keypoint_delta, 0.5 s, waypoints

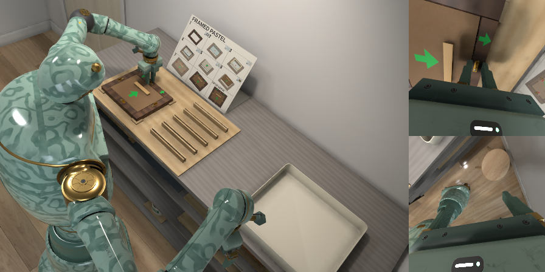R 151 881 373, -1 100 1, 37 1 -93, 110. L -118 1111 1264, 0 100 0, 71 0 71, 22. Base. Camera 1162, 10 76 64, 99 -13 0

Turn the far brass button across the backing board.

R500500500 L500500499483500486515500515 B500500500
